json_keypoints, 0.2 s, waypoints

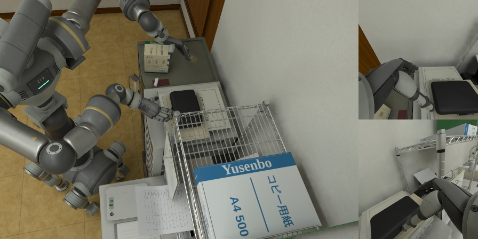R 472 242 1269, 27 74 -62, 96 -26 10, 81, tips 13 -10 103, 18 89 104, 3 90 105, -11 90 102, -24 88 86. L 399 450 1294, 52 -36 -77, -47 -88 10, 81, tips 13 10 103, 18 -89 104, 3 -89 105, -11 -90 102, -24 -88 86. Camera 761 -248 2171, -20 45 -87, 83 55 10
{"right": {"points": [440.6, 153.7, 1343.6, 424.2, 255.5, 1264.2, 520.8, 229.4, 1274.4], "thumb": [12.5, -10.4, 103.3], "index": [17.7, 89.0, 104.3], "middle": [3.3, 89.6, 105.3], "ring": [-10.5, 89.9, 102.2], "little": [-23.7, 87.8, 85.8]}, "left": {"points": [336.1, 493.1, 1387.1, 375.2, 405.5, 1299.3, 422.3, 493.8, 1289.6], "thumb": [12.6, 10.3, 103.3], "index": [17.8, -89.0, 104.3], "middle": [3.4, -89.5, 105.3], "ring": [-10.6, -90.1, 102.1], "little": [-23.6, -87.9, 85.7]}}

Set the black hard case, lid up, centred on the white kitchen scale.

{"right": {"points": [445.8, 165.9, 1335.4, 429.9, 272.1, 1262.0, 526.0, 243.0, 1268.0]}, "left": {"points": [339.9, 494.3, 1369.5, 389.1, 404.5, 1289.2, 424.2, 496.8, 1270.4]}}
